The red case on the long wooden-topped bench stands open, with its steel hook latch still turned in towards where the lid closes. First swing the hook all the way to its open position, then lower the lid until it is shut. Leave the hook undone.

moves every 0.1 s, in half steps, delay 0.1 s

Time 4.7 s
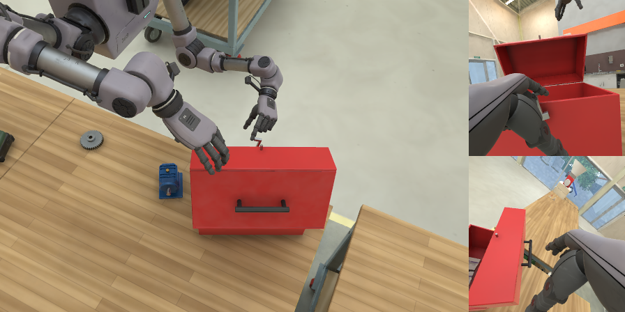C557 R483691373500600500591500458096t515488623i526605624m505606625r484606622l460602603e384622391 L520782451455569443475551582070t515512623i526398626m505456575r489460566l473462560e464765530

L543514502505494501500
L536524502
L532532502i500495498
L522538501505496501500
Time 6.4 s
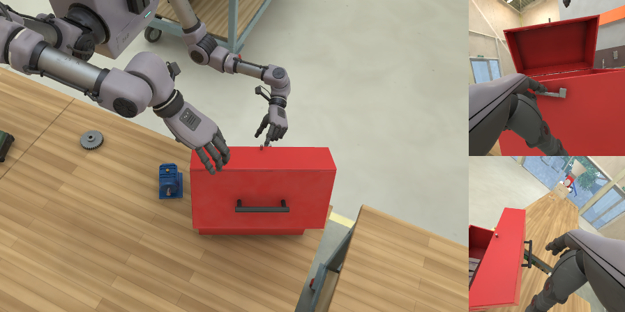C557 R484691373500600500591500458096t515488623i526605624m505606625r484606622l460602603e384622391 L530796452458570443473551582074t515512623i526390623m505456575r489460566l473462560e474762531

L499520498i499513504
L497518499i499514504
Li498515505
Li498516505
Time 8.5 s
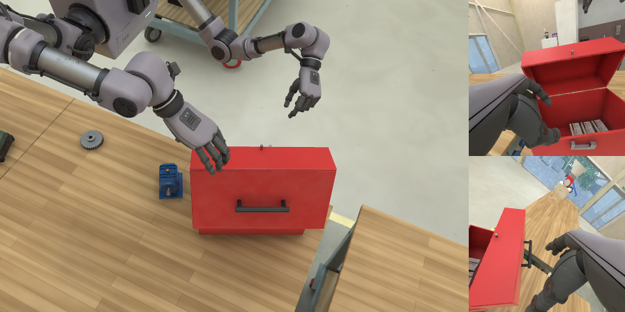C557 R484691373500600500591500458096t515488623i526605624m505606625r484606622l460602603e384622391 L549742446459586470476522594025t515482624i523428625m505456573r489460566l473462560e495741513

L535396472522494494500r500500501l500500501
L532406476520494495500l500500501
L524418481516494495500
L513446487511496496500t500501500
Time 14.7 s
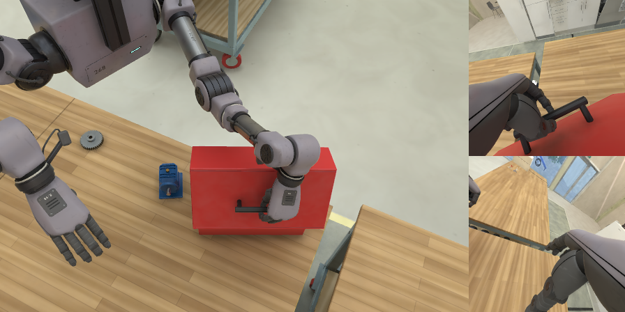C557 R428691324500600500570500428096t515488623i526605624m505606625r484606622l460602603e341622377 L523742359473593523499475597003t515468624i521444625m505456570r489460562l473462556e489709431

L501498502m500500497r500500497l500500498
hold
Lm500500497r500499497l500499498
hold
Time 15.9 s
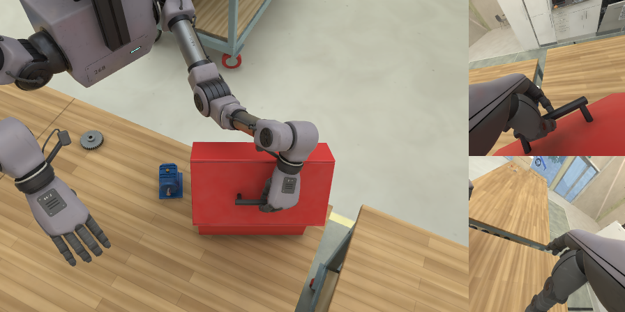C557 R428691324500600500570500428096t515488623i526605624m505606625r484606622l460602603e341622377 L523739364473595513499487599003t515468624i521444625m505455563r488458556l472460551e488719435

L502482571466502502500
L501486581462500502500
L502492582461500500500
L502500582461500500500
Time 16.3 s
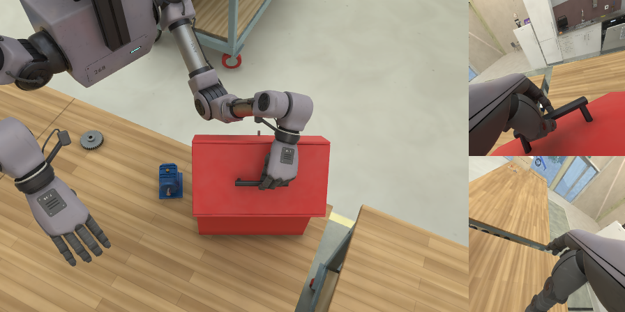C557 R428691324500600500570500428096t515488623i526605624m505606625r484606622l460602603e341622377 L523736378473596488499512599003t515468624i521444625m505455563r488458556l472460551e486737446

L503506584461502500500
L502512582461502500500
L501520581461500500500
L502524573463500501500
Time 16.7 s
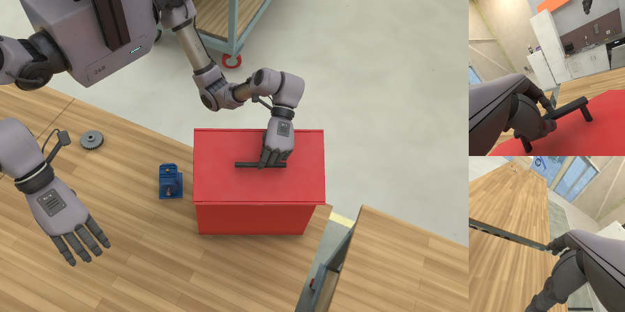C557 R428691324500600500570500428096t515488623i526605624m505606625r484606622l460602603e341622377 L523737393474589462499539592004t515468624i521444625m505455563r488458556l472460551e489754469

L501524564466500502500
L500522551472500500500t504473489i498523488r500499500l500499500
L500520539477500500500
L501516530484502500500
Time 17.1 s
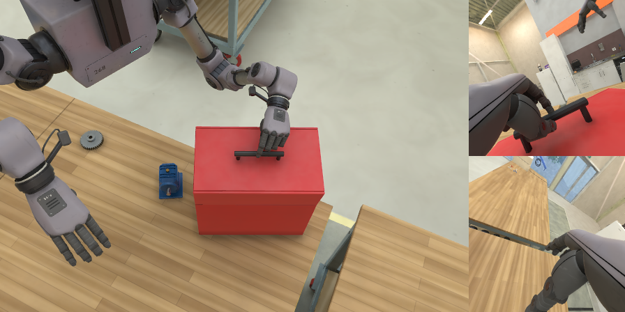C557 R428691324500600500570500428096t515488623i526605624m505606625r484606622l460602603e341622377 L523742404475579443499558581004t514469624i521445624m505455563r488457556l472460551e491762500

L502516522488500500500
L502516515491500501500
L501518513493500500500
L502522511
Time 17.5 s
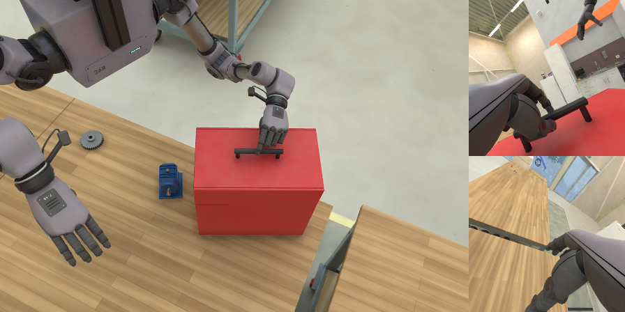C557 R428691324500600500570500428096t515488623i526605624m505606625r484606622l460602603e341622377 L523745408475573436498566575004t514468624i521444625m505455563r488457556l472459551e491761513

L501522509500500500500
L500522507
L500516504
L501512502502502499500t504478491i498528486
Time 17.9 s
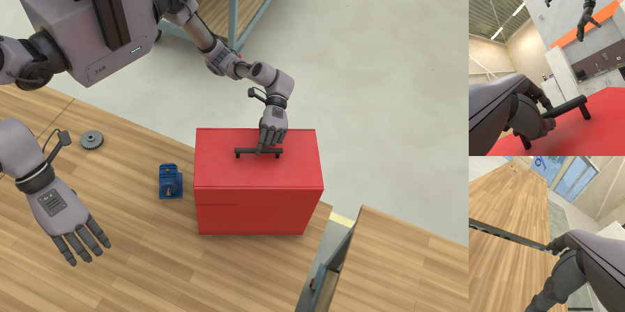C557 R428691324500600500570500428096t515488623i526605624m505606625r484606622l460602603e341622377 L523746409475571434498567574002t515465623i521442625m505455563r488457556l472459551e490761517

hold
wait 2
L499508503t502489496i499515494
L499502503t501500500i500501500
L499498503t500501500i500499500
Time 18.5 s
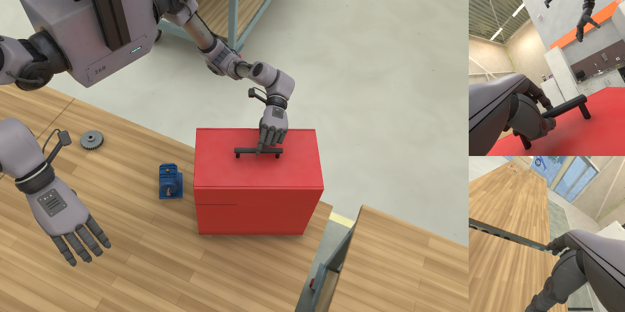C557 R428691324500600500570500428096t515488623i526605624m505606625r484606622l460602603e341622377 L523746409475571435499568574002t516465623i521441625m505455563r488457556l472459551e491761517

L500494500
L500494500t500501500
L500492500i500500499
L502488503t500503500i500495500m500500501
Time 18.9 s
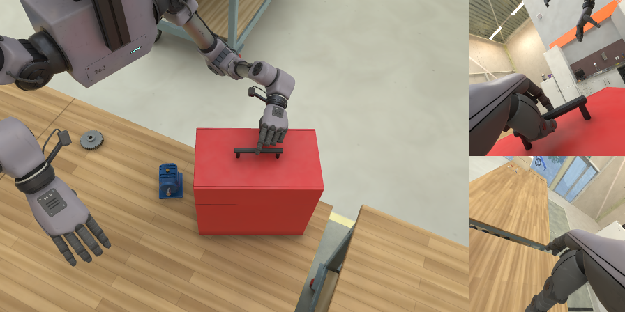C557 R428691324500600500570500428096t515488623i526605624m505606625r484606622l460602603e341622377 L523746409475572435499567574006t515468624i522439626m505455563r488457556l472459551e491761517

L504482507t500508500i501491500m500501505r500502504l500502504
L506470515t500513500i501489500m500502507r500501505l500501504
L507456519t500513500i501489500m500501508r500501505l500501504
L509438523t500511500i501489500m500500506r500501505l500501504
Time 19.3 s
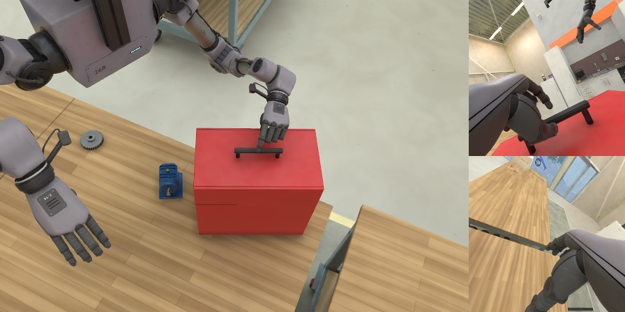C557 R428691324500600500570500428096t515488623i526605624m505606625r484606622l460602603e341622377 L523742411475572435499567574018t515477624i522431625m505456568r488458559l473461554e494759519

L510430522t500505500r500501504l500501504
L509430520m500500502r500501504l500501503
L505440513500502500500i500499500
L502460508
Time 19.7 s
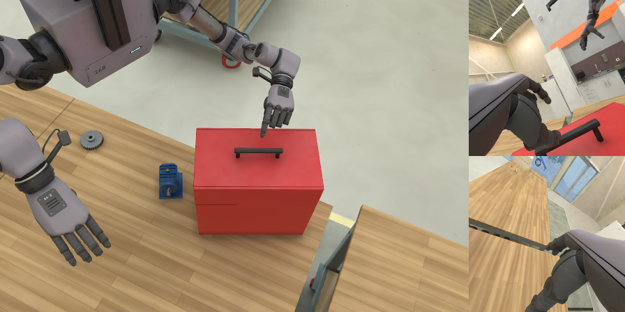C557 R428691324500600500570500428096t515488623i526605624m505606625r484606622l460602603e341622377 L525729415475572435499567575033t515486624i523420625m505456574r489459565l473462559e504751526

L502474503
L499488503
hold
L500500500
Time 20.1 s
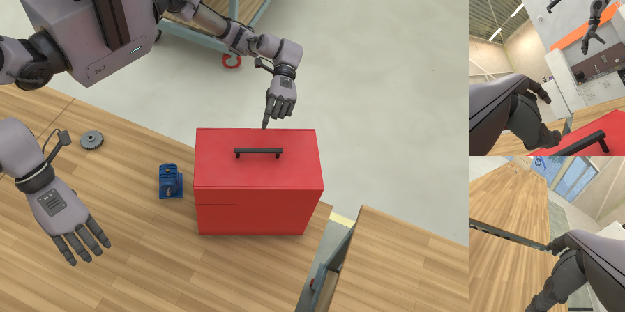C557 R428691324500600500570500428096t515488623i526605624m505606625r484606622l460602603e341622377 L525722417474572436500567575033t515486624i523420625m505456574r489460566l473462559e508747527

hold
hold
hold
hold
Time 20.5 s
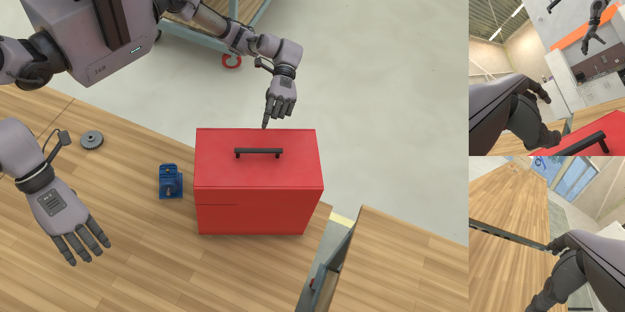C557 R428691324500600500570500428096t515488623i526605624m505606625r484606622l460602603e341622377 L525722417474572436500567575033t515486624i523420625m505456574r489460566l473462559e508747527

hold
hold
hold
hold
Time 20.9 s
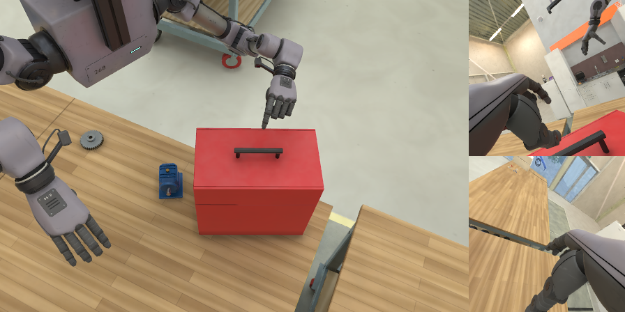C557 R428691324500600500570500428096t515488623i526605624m505606625r484606622l460602603e341622377 L525722417474572436500567575033t515486624i523420625m505456574r489460566l473462559e508747527

done
